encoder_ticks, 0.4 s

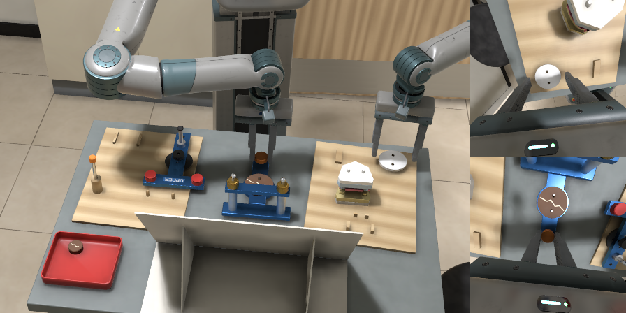R joints 75 23 -91 117 -105 90 -76, 475 -40 44, 0 0 -100, -17 -99 0, 31. L joints 85 56 -103 123 -102 77 -126, 492 281 48, 0 0 -100, -26 -97 0, 84. Torso joints 752. Base. Camera 1819 -236 1342, -72 7 -69, 8 100 1
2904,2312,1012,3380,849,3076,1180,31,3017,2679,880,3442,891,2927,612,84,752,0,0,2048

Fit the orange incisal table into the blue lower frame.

2900,2312,1009,3379,843,3072,1179,0,3017,2679,880,3442,891,2927,612,84,752,0,0,2048
